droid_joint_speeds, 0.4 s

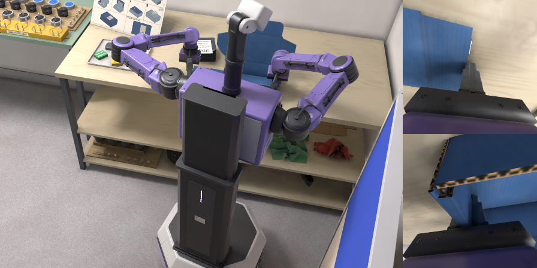R joints 114 23 56 100 -80 -60 82, 560 -46 763, 40 10 -91, -24 97 0, 14. L joints 105 78 69 115 -59 -100 81, 442 352 759, 0 0 -100, -24 97 0, 0. Torso joints 581. Base. Camera -1125 -388 2081, 65 27 -71, 43 -90 4

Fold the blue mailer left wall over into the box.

[0.00, 0.00, 0.00, -0.01, 0.00, 0.00, -0.01, 0.87, 0.06, 0.39, 0.11, -0.07, 0.51, 0.49, -0.74, 1.00, 0.000, 0.000, 0.000, -0.002]
